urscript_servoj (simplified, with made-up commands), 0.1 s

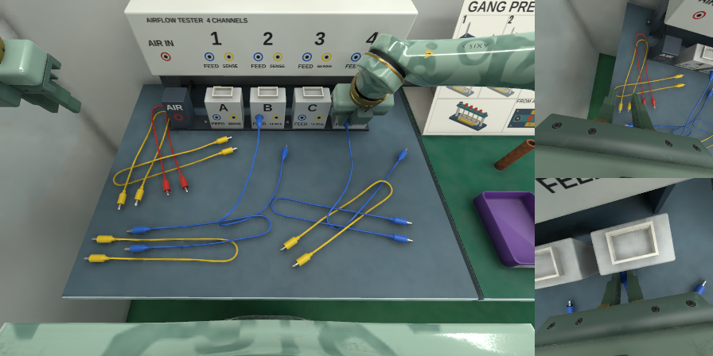R joints 101 35 -114 93 -128 68 -132, 586 -189 57, 33 0 -94, 0 -100 0, 12. L joints 127 73 -113 123 111 -91 77, 468 337 215, 34 0 -94, -1 -100 0, 26. Torso joints 287. Base. Head 0 59. Camera 152 0 507, 52 0 -86, 0 -100 0
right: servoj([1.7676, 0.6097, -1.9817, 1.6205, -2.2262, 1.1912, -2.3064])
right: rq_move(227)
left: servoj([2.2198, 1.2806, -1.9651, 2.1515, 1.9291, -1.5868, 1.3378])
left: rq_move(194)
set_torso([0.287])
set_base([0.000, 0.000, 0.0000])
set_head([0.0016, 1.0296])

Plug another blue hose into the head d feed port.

right: servoj([1.7603, 0.6004, -1.9786, 1.5914, -2.2305, 1.1760, -2.3110])
right: rq_move(255)
left: servoj([2.2161, 1.2745, -1.9657, 2.1429, 1.9286, -1.5827, 1.3336])
set_base([0.000, 0.000, 0.0005])
